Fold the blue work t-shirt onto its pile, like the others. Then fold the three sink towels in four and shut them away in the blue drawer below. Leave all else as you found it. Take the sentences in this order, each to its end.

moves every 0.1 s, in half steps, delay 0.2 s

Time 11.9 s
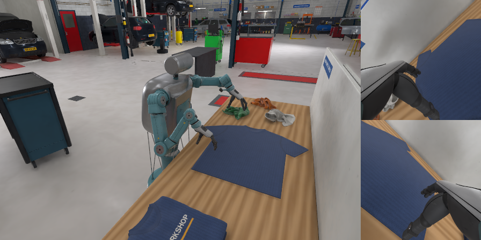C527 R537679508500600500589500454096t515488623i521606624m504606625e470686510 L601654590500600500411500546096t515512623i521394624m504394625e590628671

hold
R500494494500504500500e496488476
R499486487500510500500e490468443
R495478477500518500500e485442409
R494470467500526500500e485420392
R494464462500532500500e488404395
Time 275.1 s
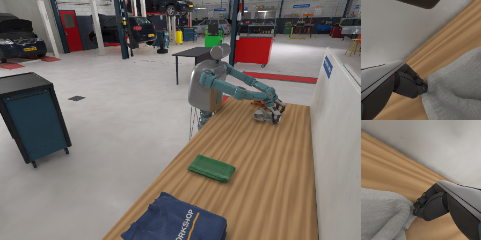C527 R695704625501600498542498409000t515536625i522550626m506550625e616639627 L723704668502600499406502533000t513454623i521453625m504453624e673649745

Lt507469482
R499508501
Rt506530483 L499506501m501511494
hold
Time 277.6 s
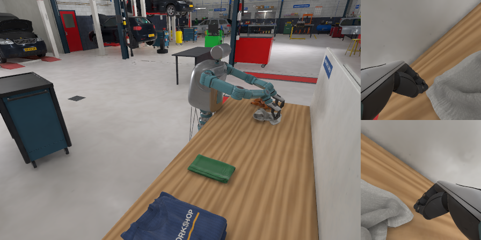C527 R693692622506600494569491428000t514545622i521547625m506548624e607632613 L722692672508600496409509540000t513453622i522453625m504453624e676647755

Rt503516492i499488494m499495498 L501492501t503482492i498514494m500505497
Rt502508496i500493497m498498499 Lt502488495i499510496m500503499
Rt502500499i503498499m499501501 Lt501498499i498504499m500500501
Rt502496500i506500500m499503501 Lt500505501i497497501m500499501
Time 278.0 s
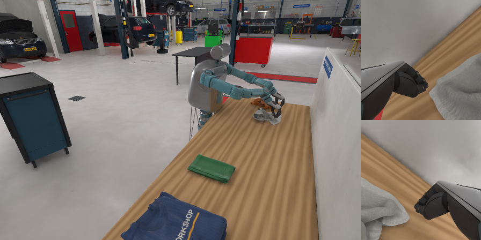C527 R693690622507600493573490433000t512544622i517550625m504549625e606631611 L722690672509600496409510541000t514451622i525453624m503451624e677647756

Lt500505501i499498501m499499501
R500500500i500501501m500502501 Lt500504500
hold
R501500499t502513495i498491496m501495497 Lt500503500i500499500m500499500
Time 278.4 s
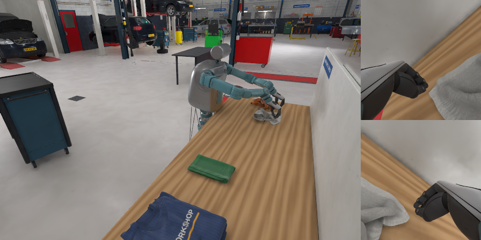C527 R693690622507600493573491432000t513541622i523550625m503552626e606631611 L722690672509600496409510541000t513454622i523450626m503450625e677647756

Rt504526488i497481490m501490494 Li500499500
Rt505532483i497478487m502488493
Rt505522489i498484492m501492496 Li501498501
Rt505513494i501490496m502495498
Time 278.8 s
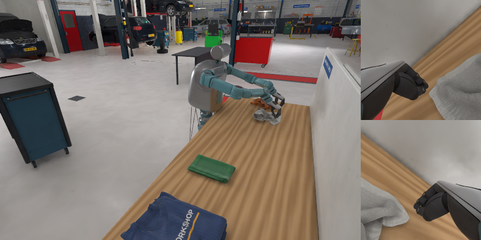C527 R693690622507600493573491432000t511547620i520547624m502549624e606631611 L722690672509600496409510541000t513455621i522452625m503450625e677647756

Rt503505497i502496499m502497499 Lt500501500i501497501
R501502501500504500500t502502498i501499500m502500500 L499502501t500504501i501496502m500497501
R501506504501512501500t500487502i500511503m500509501 L499506501501498501500t500514502i502487503m499489502
R501510507501518501500t499474503i501526504m499521502e517500517 L500510500503496503500t499524502i501478502m498479502
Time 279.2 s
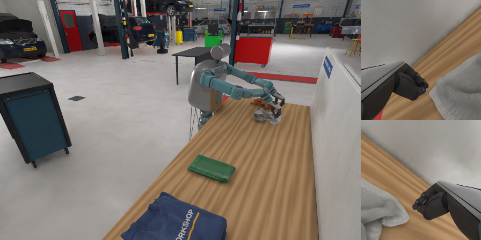C527 R693690622507600493572491432000t514548619i524545624m503550625e606631611 L722690672509600496409510541000t513456621i523450626m503449626e677647756

R500512508503520500500t499469504i502529504 L499512499t500524501i500478501m500482500
R501510507503518500500t500478502i501522501m501516500 L499510499500496503500t501516500i500482500m501485499
R501512507501518501500t501490501i499511499m501508499 L499510499500496503500t501507500i498492498
R501510507501520501500i497503499m501504499 L499512499501496501500t501501500m501496499
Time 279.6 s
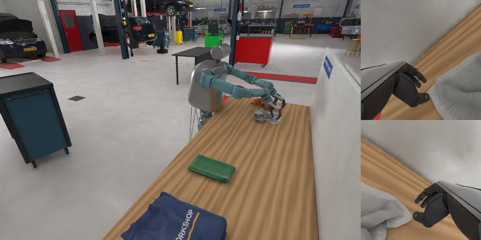C527 R693692624505600495563492422035t512521623i525572628m502570627e609632615 L721692672507600497408508539037t512480623i524427628m502429627e676648755

R501510507501520501500i497501499m501502500 L499512499501496501500t501500501i498501499
R500512508501518501500t501501501 L499510499500496503500m501500500
R500512508501518501500 L500510500501496504500t501499501i499501500m501501500
R501510507503520500500 L499512501503496503500t501499500
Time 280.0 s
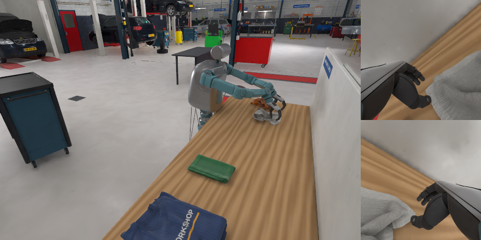C527 R693694625503600495551494414041t514518623i522575626m504574626e612634619 L721694672505600498407506536042t514482624i522425626m503425626e676648753

R501510507503520500500i500499500 L497512500501496501500t501499500i499501499
R501512507503520503500t501501500i499499499m500500499 L499512499501496501500
R503512509503518503500 L499510499500496503500
R501512507501518501500 L499510499500496503500
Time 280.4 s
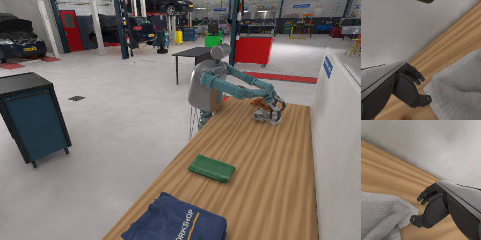C527 R693697627502600497538496408040t514519624i522574626m504574626e615636625 L721697672504600499406504533040t515481624i521426625m504426626e675649751

R501510507501520501500 L500510500501496501500e499496493
R501508507501516501500 L500508500501496501500
hold
hold
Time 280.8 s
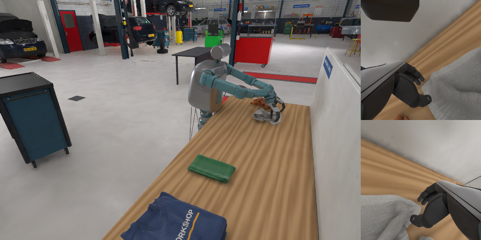C527 R694699628500600498526498403039t515520624i521574625m504574625e618637631 L721699672502600500405502530040t515481624i521426625m504426626e675649750

hold
hold
R500508500 L500508500
R499518499 L500518500
R499524499 L500524500
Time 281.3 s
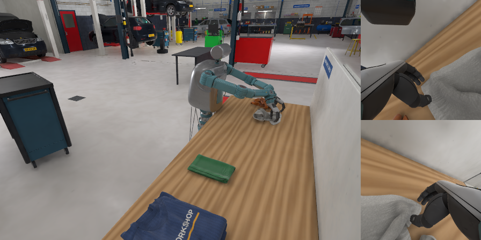C527 R694699628500600498525498403039t515520624i521574625m504574625e618638631 L720699672502600500405502530040t515481624i521426625m504426626e674649750

R500524500501500499500 L500518500
R500522500 L500516500
R500522500 L499514499
R500518500t501503500i500499500
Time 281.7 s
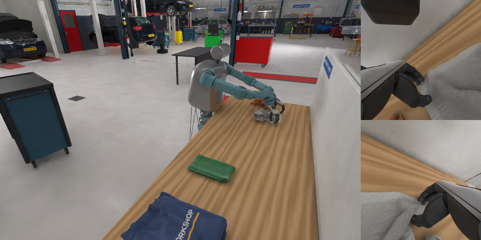C527 R693704628501600499525498403039t515520624i521574625m504574625e618640632 L720704672502600500405502530040t515481624i521426625m504426626e673651750

Rt501508500i500495500m500498500 L501504499
R499512499t502513499i500492499m500496500 L501506499m500500499
R499510499t502514498i500491499
Rt502510498i500494499m500496500 Lt501500500
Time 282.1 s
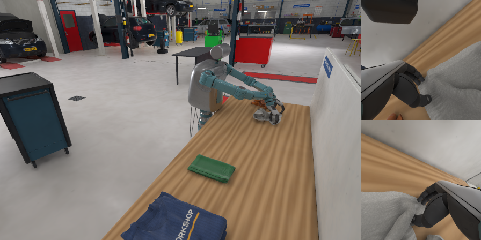C527 R694704629501600499525499403033t514523624i521570625m504573625e618640633 L720704672502600499405502530039t514480624i521426625m504426625e673651749

R499508499t501503500m500497500 L500506500
Rt500498501i500500501
Rt500496502 Lt502499501
Lm500500501
Rm500499501
Rm500498501
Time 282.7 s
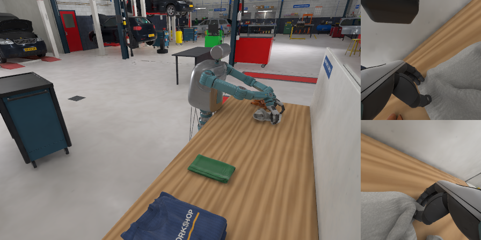C527 R694704628501600498525498403020t516531623i521565625m504568625e618640633 L720704672502600500405502530039t515480625i521426625m504426625e673651749

Rt500505499i500495499m500495500 Lt501494500i500505500m500505500
R499508501t501518494i500487496m500491498
Rt503531487i499479492m501488496 Lt500493500m500505500
Rt503530486i499480492m501488496 Lt500493500i500505500m500505500
Ri499482493 Li500505500m500505500
Rt503525487i500481492m500492497 Lt501493499m500505500
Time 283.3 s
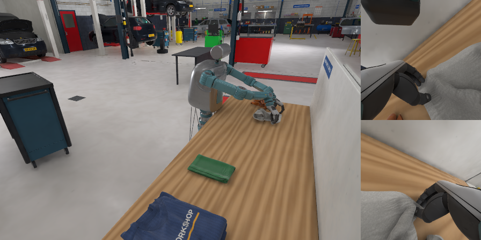C527 R693705628501600498525498403003t516541621i520558623m504560623e618641633 L720704672502600499405502530030t515476625i521431625m504431625e673651749

R499508499t503526487i500480492m500491497 Lt501493499i500505500m500505500
Rt503527486i500479491 Li500505500m500505500
Rm500491497 Li500505500m500505500
R500508500t504529485i500478490m500490496 Lt500496500i500505500m500505500
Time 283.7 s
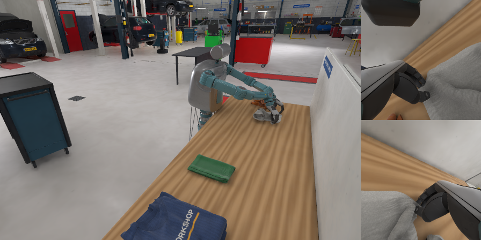C527 R693705628501600498525498403002t517541621i521558624m504558623e618641633 L720704672502600499405502530018t515470624i521436625m504437625e673651749

Rt505529485 L500506500t500496500i500505500m500505500
Lt500496500i500505500m500505500
Ri502477490 Lt500495500i500506500m500506500
R500508500500500500500m501490496 L500508500t500494500i500506500m500506500
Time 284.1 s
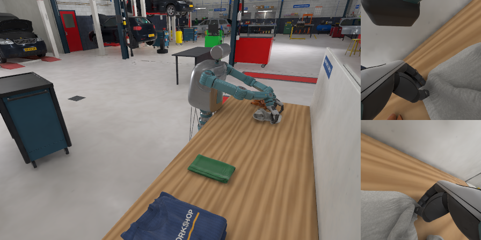C527 R694705628501600498525498403001t515541622i518558624m504556623e618641633 L720704672502600499405502530010t515467625i521441626m504442626e673651749

R500506500t504530484 Lt500493499i500507499m500506499
Lt500492499i500508499m500507499
R500508500i498477489 Lt500497499i500508498m500502499
Rt502532483m500490495 L499508501t501489497m500505498
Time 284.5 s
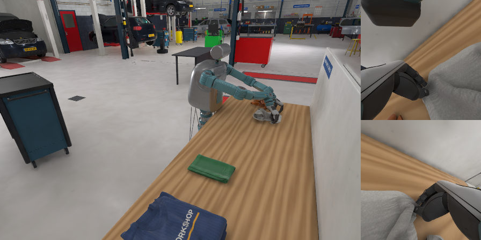C527 R693705628502600498525498403001t518540622i522557624m504555624e618641633 L721704671502600499405502530004t515465625i521446626m504446627e673651749

Lt502473490i498517493m501510495
Lt505460481i496525487m501515492
Ri499476489 Lt505458477i495527485m502516491
Lt504458477i493526486
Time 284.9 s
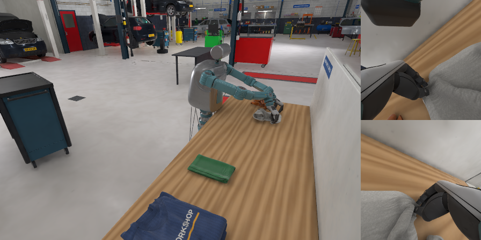C527 R694704628502600498525498403001t517541622i520557625m503555624e618641633 L721704672502600499405502530001t516464625i525449626m504447626e673651749

Lt505459478
Rm501490495 L500508500t506459478i496528485m502515492
Ri498476488
R499508501
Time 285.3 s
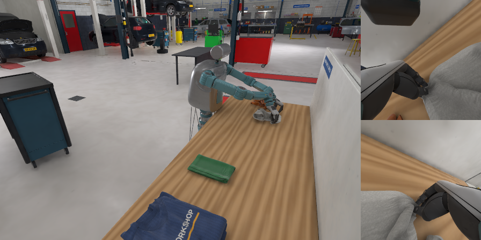C527 R694704628502600498525498403001t518540623i522556625m503555624e618641632 L720704671502600499405502530000t514462625i522448626m502449625e673651749

Rt503533482
hold
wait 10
R499494501500496503500 L500502500
R499476501500492503500 L499496501
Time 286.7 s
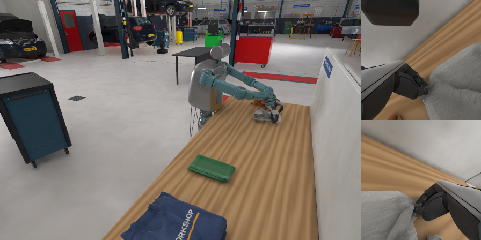C527 R694704628502600498525498403000t517540623i521557625m503554624e618641632 L720704671502600499405502530000t515462625i522448626m504449626e673651749

R497460500499486501500 L499484501500502500500
R496452501497482500500 L499474501
R494452503496478499500 L499470501499502499500
R494460503496476499500 L496470501499502499500
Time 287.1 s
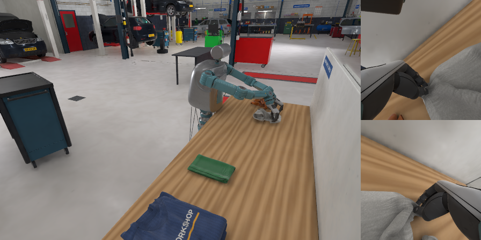C527 R693699629501600497532497405000t517540623i521557625m503554623e616637627 L720702672502600499405502531000t515462625i522448626m504449626e674650750

R496464501496476499500 L497472503499504496500
R494466503497476497500m502491496 L494472503499506496500
R494466503497476497500 L494472503499506496500
R493468501497476497500e485476470 L493472504499506496500
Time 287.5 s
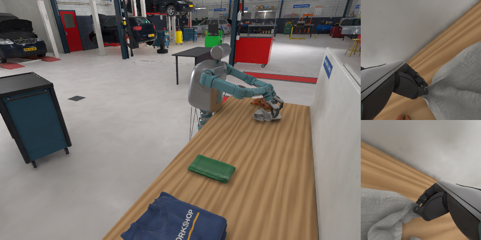C527 R692690629503600494548493413000t518540623i520557625m503554623e613633620 L720695672504600498406504533000t515462625i522448626m504449626e675649753

R493472501497478497500i499475488m501491495 L491472506499506496500
R493474501497478497500 L491474506499506496500
R493476501497476497500 L490474504499504496500
R493478501497476497500 L489474505499504496500
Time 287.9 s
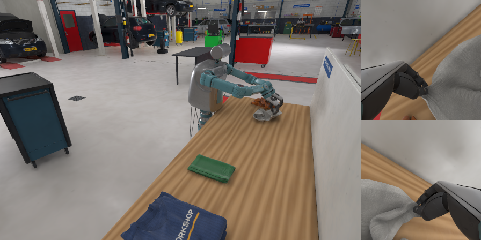C527 R691683629507600493562490422000t519540623i520557625m505553624e609629614 L718689673507600497408508537000t515462625i522448626m504449626e677647756

R493482501499476499500 L489472508497506494500
R493484501497476497500 L487474510496506496500e507488521
R493486501497476497500 L486474508497506497500
R490488501496476499500 L484474507499506496500
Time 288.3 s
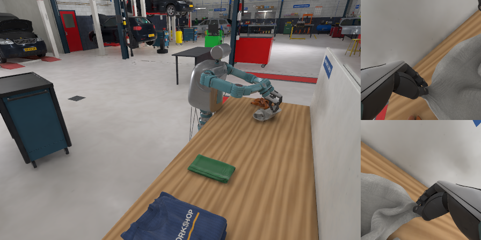C527 R689679630510599492575487435000t519540623i520557625m505553623e604627608 L716683674511599495410512541000t515462625i522447626m504449626e678646760

R490492501497478497500 L486478508499506496500
R493496501497480497500 L487480510499504496500
R494498500499486499500 L490484507
R496500499500490500500 L493488504499502499500
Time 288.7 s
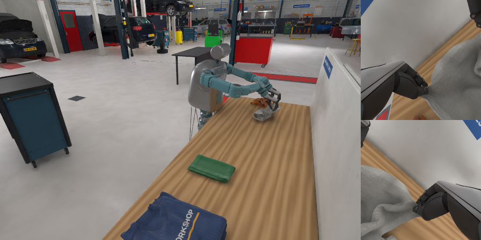C527 R688676630514599492584484449000t520541623i520557625m505553623e599626604 L713678676514599493412515544000t515462625i522447626m504449626e679644764

R497500500500494500500
hold
hold
hold
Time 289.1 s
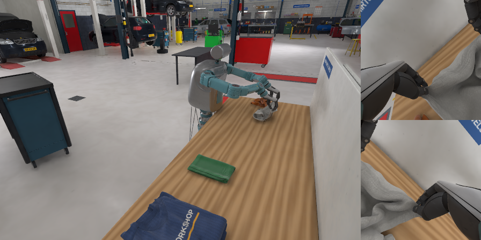C527 R687676630515599492587483454000t520541623i520557625m505553623e598626603 L711676677515599492412517545000t515462625i522447626m504449626e679644765

hold
hold
hold
hold
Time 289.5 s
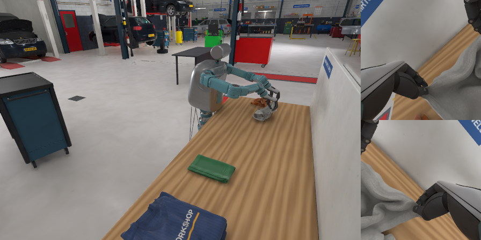C527 R687676630515599492587483454000t520541623i520557625m505553623e598626603 L711676677515599492412517545000t515462625i522447626m504449626e679644765

hold
hold
hold
hold
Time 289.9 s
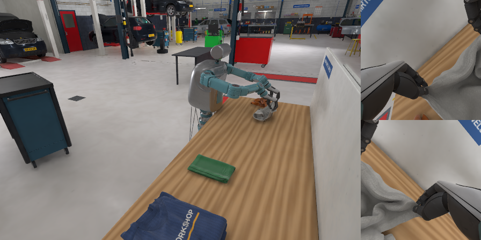C527 R687676630515599492587483454000t520541623i520557625m505553623e598626603 L711676677515599492412517545000t515462625i522447626m504449626e679644765

R499486499499500499500 L497486500500502497500
R494470497499500496500 L494470500499502496500
R490452496497500494500e489474488 L490450501497500494500
R486438497497500494500e488466487 L489438503496500493500
R485424495496500493500e485464487 L487426501497500491500
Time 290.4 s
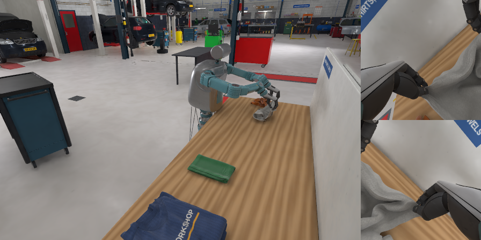C527 R686672630516598491587481454000t520541623i520557625m505553623e597624602 L711672677516598491413519546000t515462625i522447626m504449626e680642765

R483418497497500491500e482464487 L486418503497500491500
R480416497496500490500e480462488 L483414503494500491500
R479416498494498491500e483464491 L483416503494498491500
R482416498494500491500e480460491 L483416505496498493500
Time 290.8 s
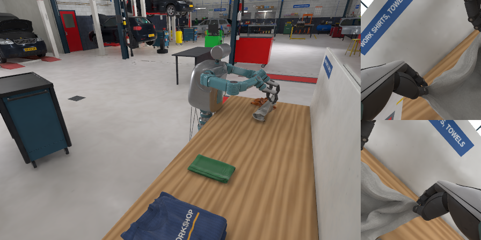C527 R683656629522597489586475455000t520541623i520557625m505553623e593616599 L708656677523597489415525545000t515462625i522447626m504449626e682636764

R480418500496500493500e485462495 L482418504497500491500
R479416501496500493500e486466497 L482416504497500491500
R477418502496500493500e487468498 L480418505496500493500
R477416502496500493500e486462500 L479416507496500493500
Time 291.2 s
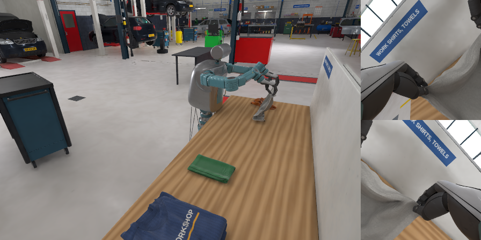C527 R679638629528595485584468456000t520541623i520557626m505553623e589608598 L704638678529595485416532544000t515462625i522447626m504449626e683628762

R477416502496500493500e482460498 L477416508496500493500
R477416502496500493500 L479416507497500491500
R479416504496500493500 L481418507497500491500
R479418504496500493500 L481418507494500491500e496450490
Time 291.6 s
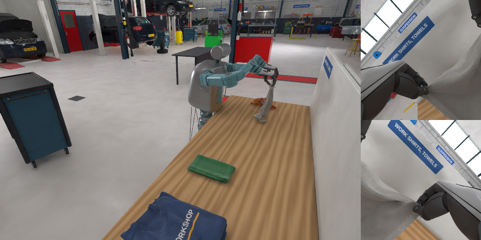C527 R674620629534592482582462457000t520541623i520558626m505553623e586600598 L700620679534593482418538543000t515462625i522447626m504449626e683618760

R480416505494500491500 L481416507494500491500e494444494
R480416505496500490500 L481414507496500493500e492434500
R482416504497500491500 L481416507496500493500e486418508
R483416503496500493500 L484416507496500490500e486422514
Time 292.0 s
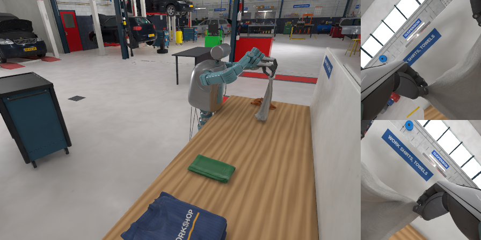C527 R670602630539590479580456459000t520541623i520558626m505553623e584593599 L696602681539590480421544542000t515462625i522447626m504449626e682606758

R484416504494500491500 L484418507496500490500e482436504
R484426504496500493500 L486428505496500493500e480442502
R487440504497500494500 L489440503496500496500e481450507
R491456503497500494500 L493454504496500496500e486464508
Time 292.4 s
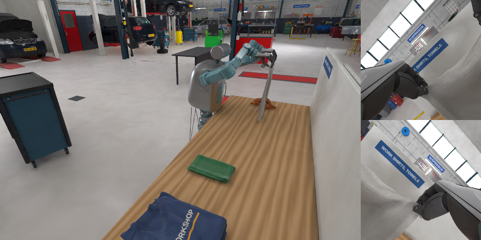C527 R667584631544587477577450460000t520542623i520558626m505553623e582585602 L693584682545586477423550540000t515462625i522447626m504449626e678592760

R496468501 L496468504
R497484500 L499484501500500497500
hold
hold
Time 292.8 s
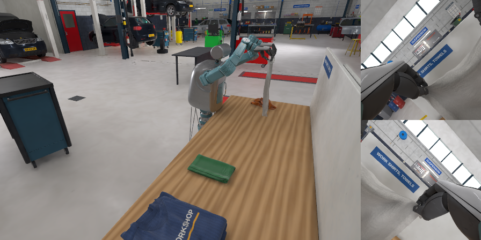C527 R665575631547585476575447461000t520542623i520558626m505553623e582582603 L692576682547585476425553539000t515462625i522447626m504449625e676586761

R500500500
hold
hold
hold
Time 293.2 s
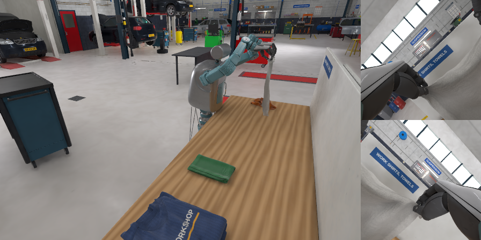C527 R665575631547585476575447461000t520542623i520558626m505553623e581582603 L691575682547585476425553539000t515462625i522447626m504449625e676586761

hold
hold
hold
hold
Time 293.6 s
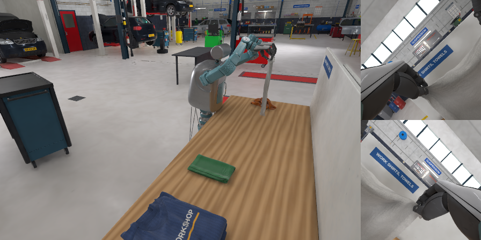C527 R665575631547585476575447461000t520542623i520558626m505553623e581582603 L691575682547585476425553539000t515462625i522447626m504449625e676586761

hold
hold
hold
hold
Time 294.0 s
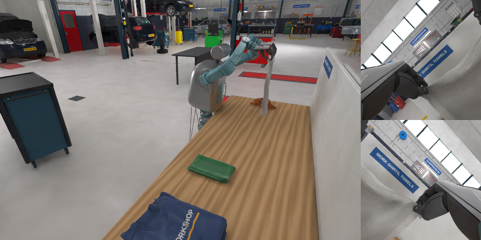C527 R665575631547585476575447461000t520542623i520558626m505553623e582582603 L691575682547585476425553539000t515462625i522447626m504449625e676586761

hold
hold
hold
B498495500
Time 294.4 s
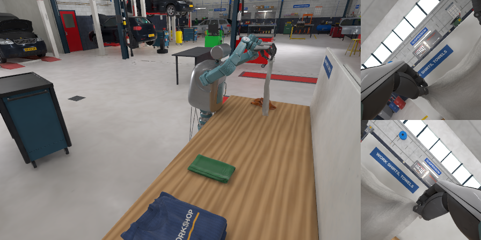C527 R665575631547585476575447461000t520542623i520558626m505553623e582582603 L692575682547585476425553539000t515462625i522447626m504449625e676586761

B495488500
B492481500
B489475500
B487470500
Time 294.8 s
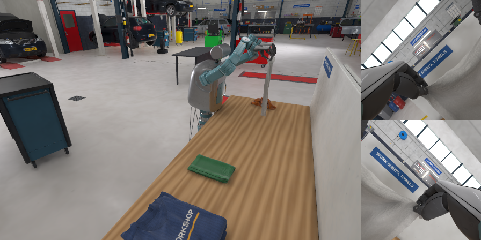C527 R662575629547585476576447461000t520542623i520558626m505553623e578582600 L689576680547585476425553539000t515462625i522447626m504449625e672586758

B485464500
B482459500
B480454500
B479450500
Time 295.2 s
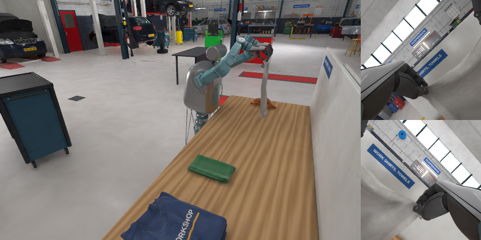C527 R650575619547585476576447461000t520542623i520558626m505553623e564582589 L677576670547585476425553539000t515462625i522447626m504449625e659586747

B477446500
B476443501
B475440501
B474438500
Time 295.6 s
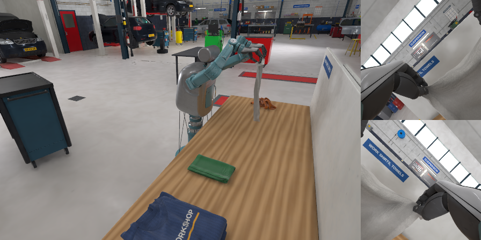C527 R631575603547585476576447461000t520542623i520558626m505553623e544582573 L657576654547585476425553539000t515462625i522447626m504449625e639586730

B473436500
B472436500
B472436500
B473436500
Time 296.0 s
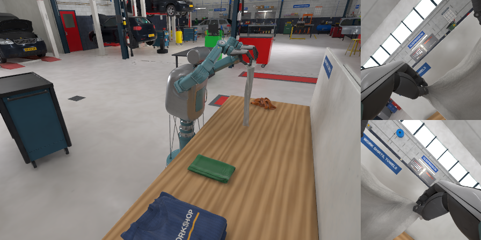C527 R607575583547585476576447461000t520542623i520558626m505553623e520582553 L633575635547585476425553539000t515462625i522447626m504449625e615586711

B474437500
B475439500
B475442500
B476445501
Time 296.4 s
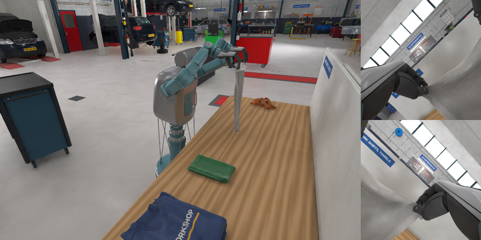C527 R583575563547585476576447461000t520542623i520558626m505553623e497582533 L609575615547585476425553539000t515462625i522447626m504449625e591586691

B478448501
B480452500
B482457500
B484462500
